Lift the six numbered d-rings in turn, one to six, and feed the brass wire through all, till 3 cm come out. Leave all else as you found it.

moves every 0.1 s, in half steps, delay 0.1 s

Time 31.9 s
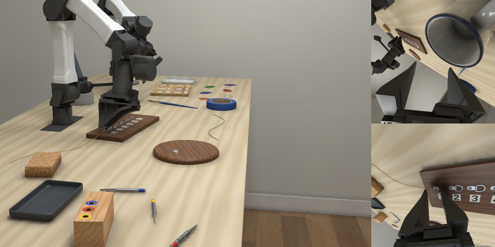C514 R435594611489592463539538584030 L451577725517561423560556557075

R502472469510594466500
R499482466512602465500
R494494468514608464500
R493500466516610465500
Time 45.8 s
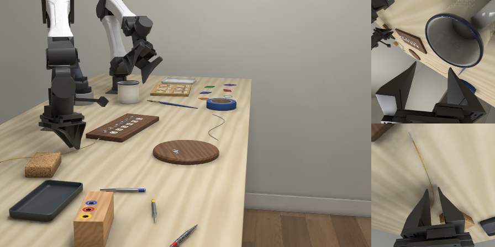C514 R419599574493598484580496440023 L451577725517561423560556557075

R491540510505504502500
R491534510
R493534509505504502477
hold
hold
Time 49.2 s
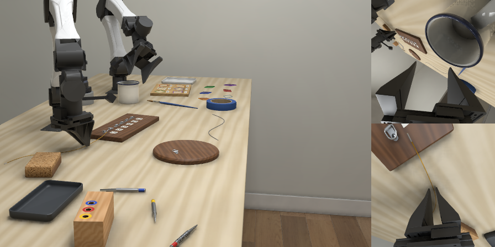C514 R425599584498600493580498440014 L451577725517561423560556557075

R526436511490428487504
R528450532493410488500
R528466553496398491503
R529472560496392491500
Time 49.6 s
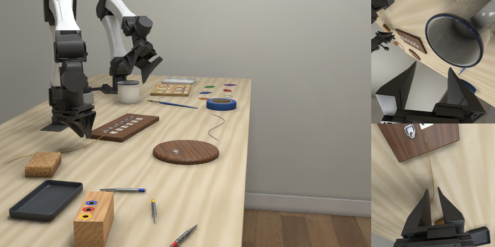C514 R426594585501600492590495456022 L451577725517561423560556557075

R525474557496390491500
R528480549491390489500
R531484539487390488504
R533490538487388488500
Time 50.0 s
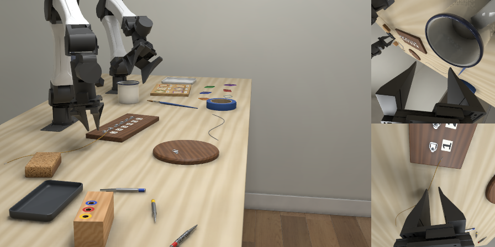C514 R431590591509599491599492507025 L451577725517561423560556557075

R535492538484390487500
R537496539484392487500
R536500541487400488500
R533504538489412489500
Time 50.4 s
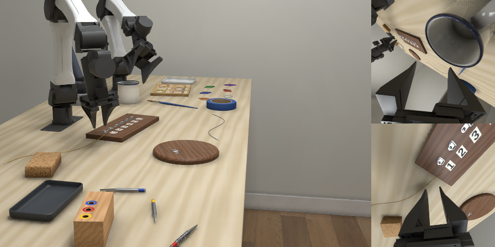C514 R435590597516598493584490553029 L451577725517561423560556557075

R531508533489428489500
R521510526493446492500
R515510522494462491500
R512506513
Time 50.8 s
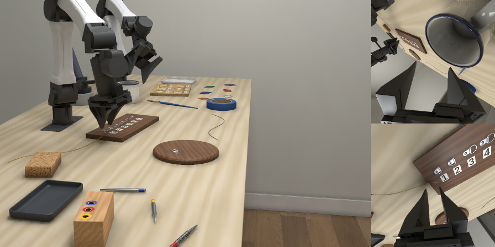C514 R439591603520598497560491579029 L451577725517561423560556557075

hold
R510498504497490493500
hold
R508496503498494494500
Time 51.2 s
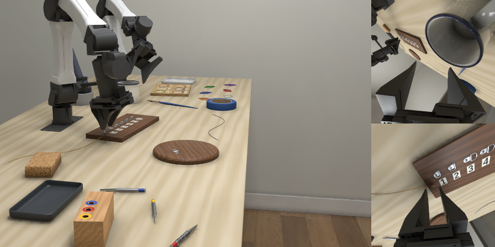C514 R439592604520598498554491584029 L451577725517561423560556557075

R495498498499494503500
R481500490498496512500
R474500485500496515500
R470502480500498517500
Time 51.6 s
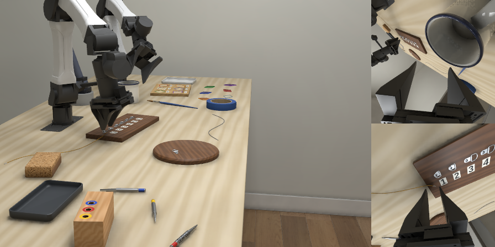C514 R439593604519598497553492584029 L451577725517561423560556557075

R474502478500498515500
R478504479
R484512481497498510500
R489522483496496506500
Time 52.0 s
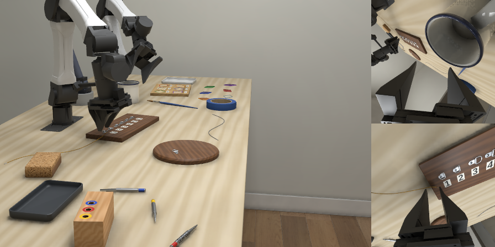C514 R436593602515599498553494585029 L451577725517561423560556557075

R495526487496496506500
R498526490495496504500
R499528492
R497528497
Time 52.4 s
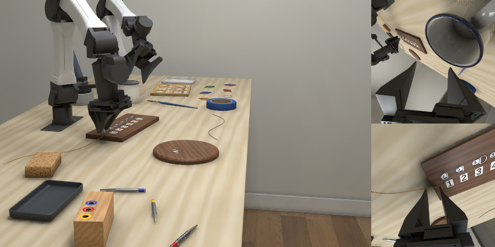C514 R436595601514599497552495585029 L451577725517561423560556557075

R496528502502498504500
R500528504503500503500
R500526506
R500526506
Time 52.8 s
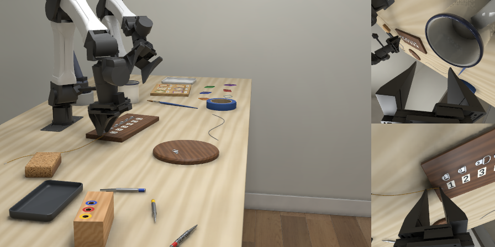C514 R436596601514599497552495585029 L451577725517561423560556557075

R499524507
R499524507503502501500
R497522508
R497520508503502503500
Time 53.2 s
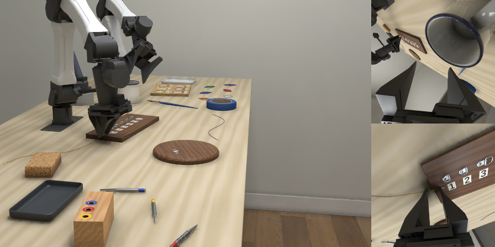C514 R436598601514599497552495585029 L451577725517561423560556557075

hold
R497518508
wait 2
R496502506504504505500
R495486504502506506500
R496474502500506504500
R496462500497506503500
R497460497
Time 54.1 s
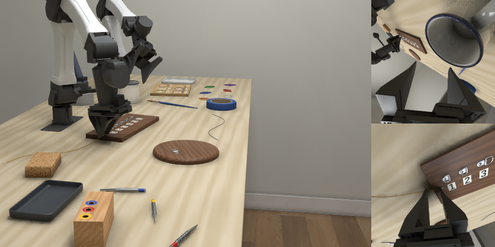C514 R436597602514599497553495585029 L451577725517561423560556557075

R500458494494504500500
R501458491491500499500
R502462488
R500468489491498499500
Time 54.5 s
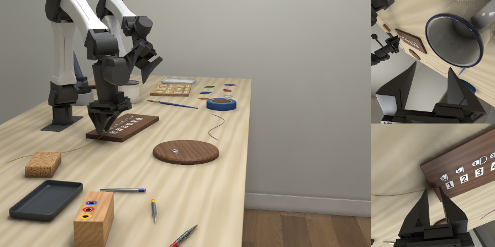C514 R436595602513599498554495584029 L451577725517561423560556557075

R500474489
hold
hold
R507490497504492494500
R512500502516488487500
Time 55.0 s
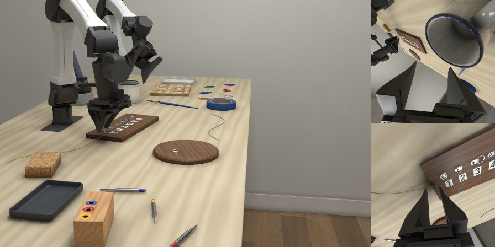C514 R436593602513599498553495584029 L451577725517561423560556557075

R511506500520488485500
R510514498521492487500
R506524500
R505530502510496494500
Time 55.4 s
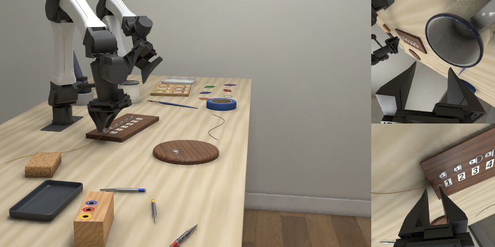C514 R436594602517599502551490585029 L451577725517561423560556557075

R506526504
R506526504
R506526509505496496500
R505526511
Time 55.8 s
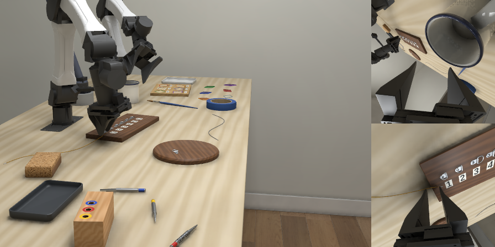C514 R436596602518598506550486586029 L451577725517561423560556557075

R501524508504498500500
R499522507503500503500
R498522505
R496522506
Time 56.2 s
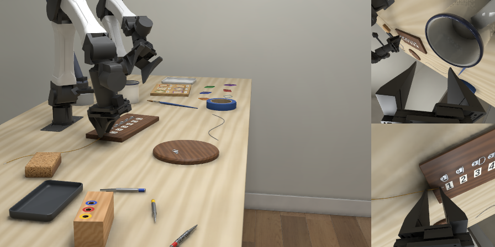C514 R437598602519598506549485586029 L451577725517561423560556557075

hold
R496518506
R493508509
R490496513
R494484507501500502500
R497472503500500500500
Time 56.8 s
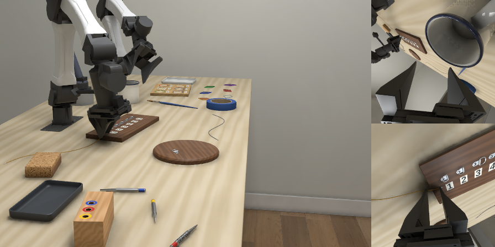C514 R437598602518598506549485586029 L451577725517561423560556557075

R498466501497500499500
R499462498
R503460497
R504460494494500496500
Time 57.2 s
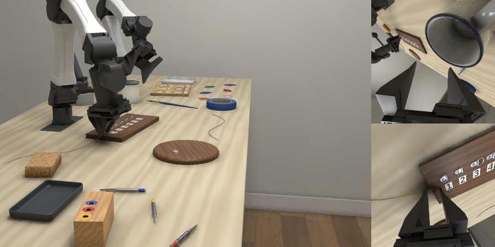C514 R436597603518598507550485586029 L451577725517561423560556557075

R507462491
R506466489
hold
hold
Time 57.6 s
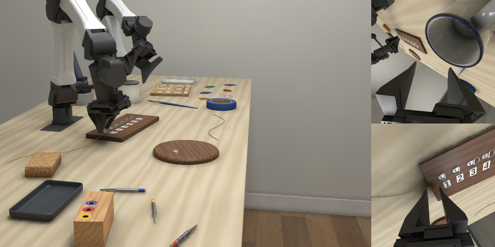C514 R436594603518598507549485586029 L451577725517561423560556557075

hold
hold
R508476514502494495500
R512472534509486494500
R513468549515482494500
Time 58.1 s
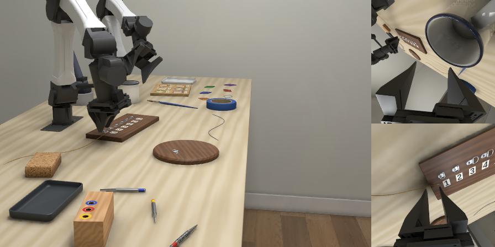C514 R436593603518598507549485586029 L451577725517561423560556557075

R518466560517478495500
R516474567522478495500
R511484569525478498500
R504494569527480502500
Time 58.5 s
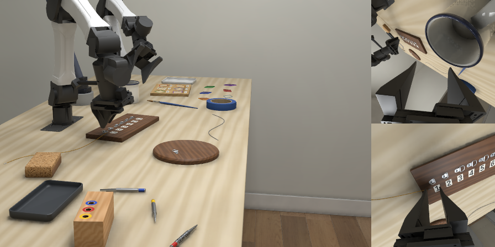C514 R437592610516597517542478588029 L451577725517561423560556557075

R501504571528480504500
R500510565526482505500
R499516556523484504500
R501522540519488503500
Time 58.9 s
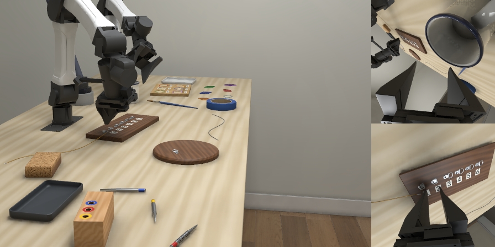C514 R439591617513596525535472589029 L451577725517561423560556557075

R503524524513492499500
R504520516508494499500
R505516511
hold
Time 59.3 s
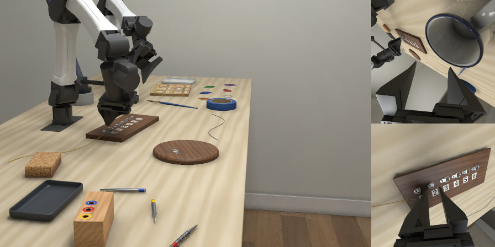C514 R439593620512595529533468589029 L451577725517561423560556557075

hold
R506518504501498493500
R507524501499500492500
R503534507502502495500
R501536513506506498500
R506526515
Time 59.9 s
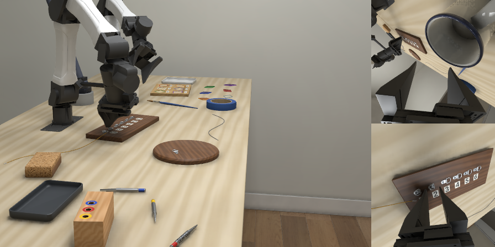C514 R438595620513595529532469589029 L451577725517561423560556557075

R509514518503504497500
R503500524506504498500
R498492531507502501500
R504482526506502500500
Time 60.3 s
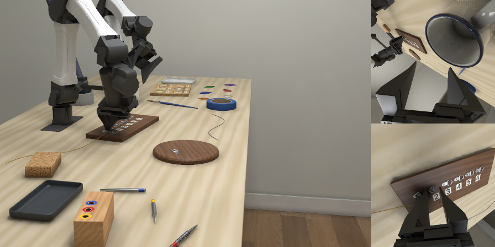C514 R438597621513595529534468589029 L451577725517561423560556557075

R513476521503500497500
R514472518502502495500
R515470516
R517468515
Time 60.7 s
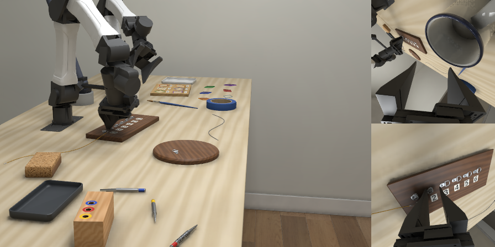C514 R439596623512595530533468589029 L451577725517561423560556557075

R516468517
R510474524503504497500
R502482532504504498500
R499484539507504501500
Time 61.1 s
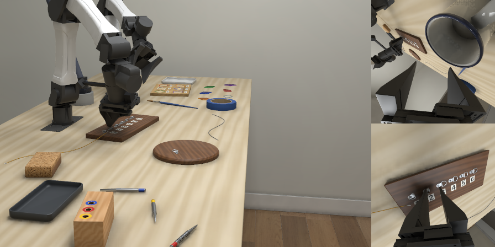C514 R439595624512595530534468588029 L451577725517561423560556557075

R495486541505500502500
R495480530503492501500
R496472510496486500500
R487474484496488502500
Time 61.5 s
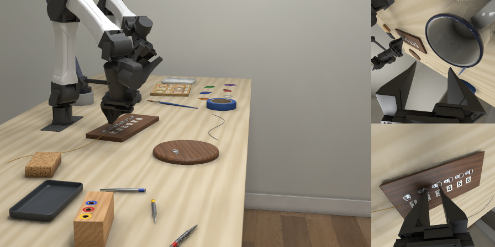C514 R440593627512595530533468589029 L451577725517561423560556557075

R476482458497492503500
R474486435
R470492426495498504500
R468502427498498505500
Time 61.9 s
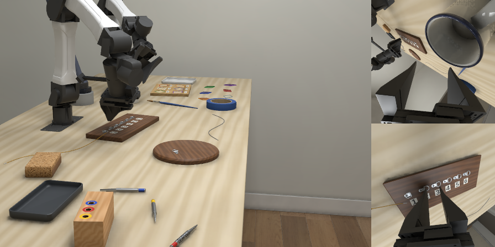C514 R439591624512595530531468590029 L451577725517561423560556557075

R471506430498498505500
R480512430496498502500
R488518434493498499500
R486522454496498500500
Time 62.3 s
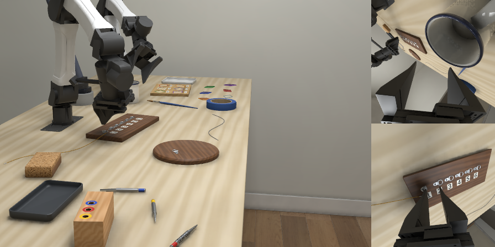C514 R436591616512595529533469589029 L451577725517561423560556557075

R485524474497498503500
R489520483
hold
hold
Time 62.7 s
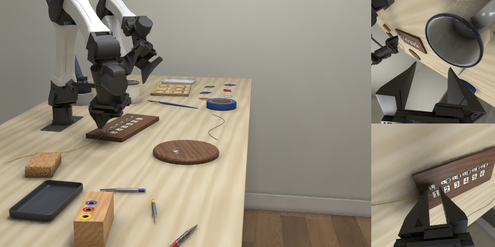C514 R434593611513595529534469589029 L451577725517561423560556557075

hold
R503524501501498502500
R510532509
R510538513503498503500
R505538517
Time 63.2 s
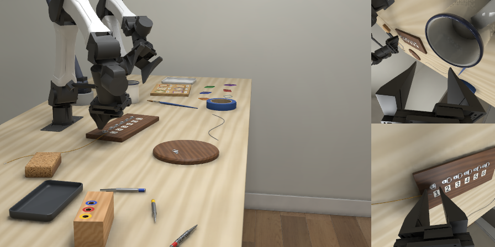C514 R434594611513595528533469589029 L451577725517561423560556557075

R509522516502502499500
R511504517500504496500
R507494523503504497500
R503490533506502500500
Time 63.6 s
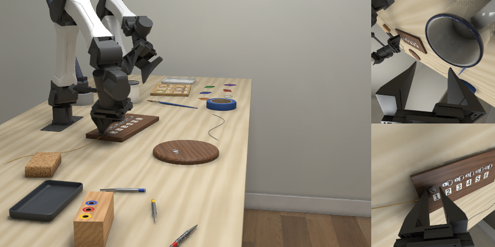C514 R435597612512595529533469589029 L451577725517561423560556557075

R505484533
R507480527506502498500
R510472520502502495500
R512468514500502494500
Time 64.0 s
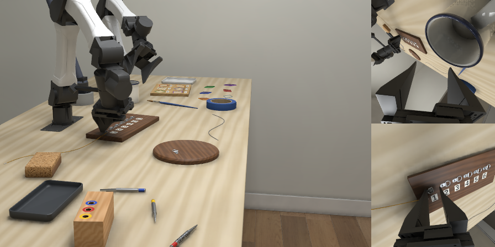C514 R435596614512595529533469589029 L451577725517561423560556557075

R514466514
R515470516500504494500
R510478524503504497500
R505486533506504498500
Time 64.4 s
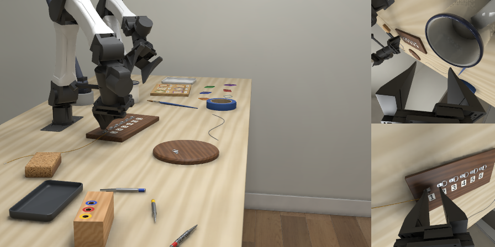C514 R436595615512595529533468589029 L451577725517561423560556557075

R499488541507504501500
R495486545
R495476535500508506500
R500466511492518507500
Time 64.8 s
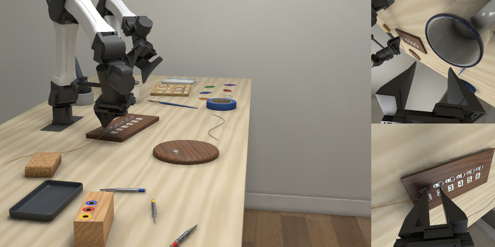C514 R437594617512595529533468589029 L451577725517561423560556557075

R507458474481542506500
R507456439472568505500
R504458414467592505500
R498464406466610507497
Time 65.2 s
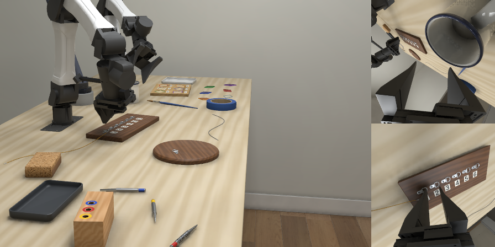C514 R437591618512596526544471585029 L451577725517561423560556557075

R490482416468618511500
R484496429474622515500
R483504431474624515500
R479510433474626515500
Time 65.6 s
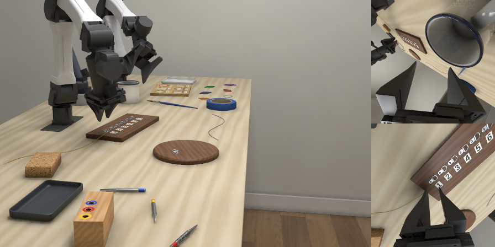C514 R435588608516598508580483557026 L451577725517561423560556557075

R477514434474628515500
R478516431474626515497
R478526431476622516497
R476536436481614516500
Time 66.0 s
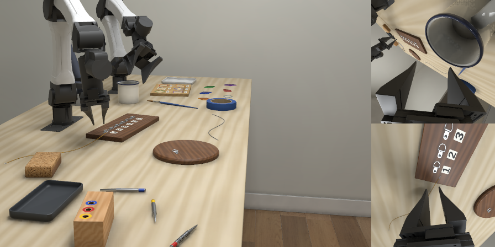C514 R433589601510599495599491515026 L451577725517561423560556557075

R478542446484598515500
R478544457490580513500
R482544471494558511500
R484538483497542510500
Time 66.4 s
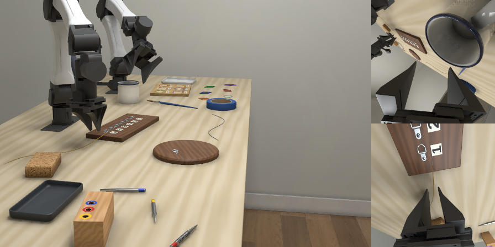C514 R430593593498599484593496464023 L451577725517561423560556557075

hold
hold
hold
hold
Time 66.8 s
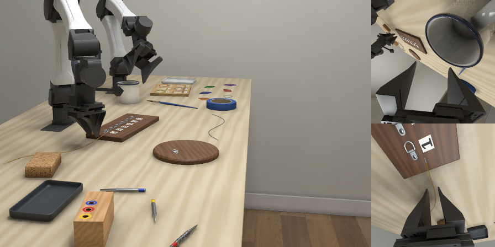C514 R430595591494598484587498451023 L451577725517561423560556557075

R498524496499508503500
R507530497499508498500
R512538502
R511542506
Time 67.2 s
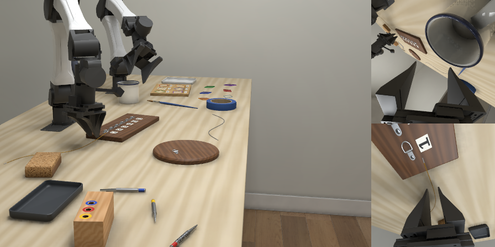C514 R430596591494598483586497449023 L451577725517561423560556557075

R508542510502504499500
R506538509
R500532506503504501500
R497528503
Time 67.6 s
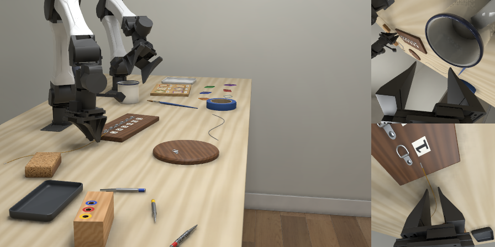C514 R431600592494598484585497448023 L451577725517561423560556557075

R497524503503504501500
hold
R497520503503504501477
hold
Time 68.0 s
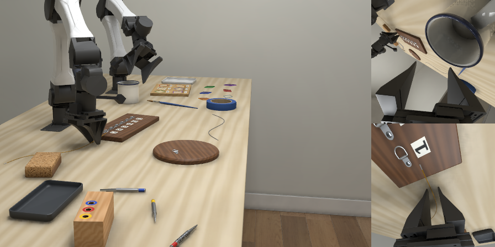C514 R431601592494598484585496447023 L451577725517561423560556557075

hold
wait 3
R503506503498494496500
R504496505496486495500
R500492522500480496500
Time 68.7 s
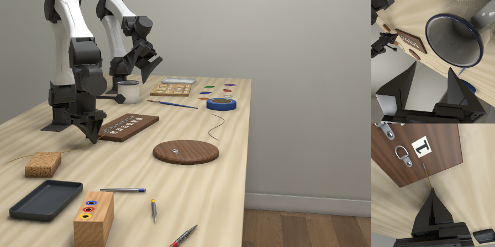C514 R430601592493598484585497447000 L451577725517561423560556557075

R494492537504476498500
R490492545506476500500
R491492542506478500500
R494494539506480498500
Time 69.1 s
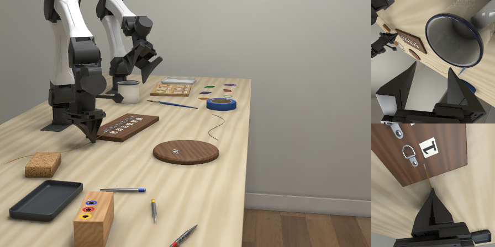C514 R430600594495598483588497453000 L451577725517561423560556557075

R496496532
hold
R501496523
hold
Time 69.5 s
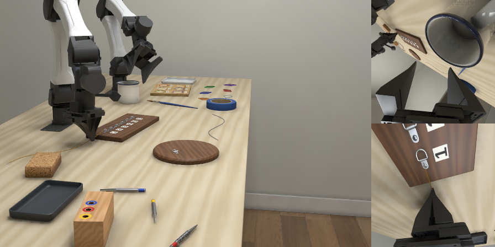C514 R429600596495599484591498458000 L451577725517561423560556557075

hold
R503496518504494498514
hold
hold
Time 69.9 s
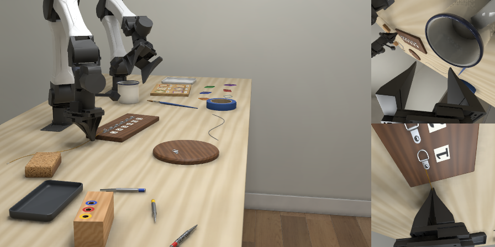C514 R429600597495599484591498459001 L451577725517561423560556557075

hold
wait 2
R495482515504498500500
R490468513504500505500
R483452505499492509500
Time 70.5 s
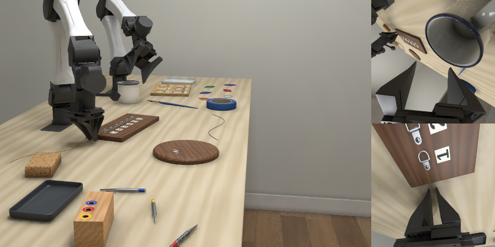C514 R429600597495599485591499459014 L451577725517561423560556557075

R479438491492480512504
R488432486487458516500
R493438494486436523504
R503448507489418531500
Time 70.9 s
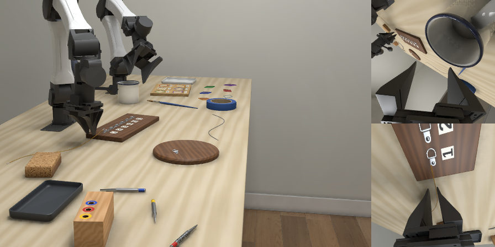C514 R427595598492599485593501463018 L451577725517561423560556557075

R508456519492406533503
R507462523493402535500
R503466524493402535500
R501474530492400538500
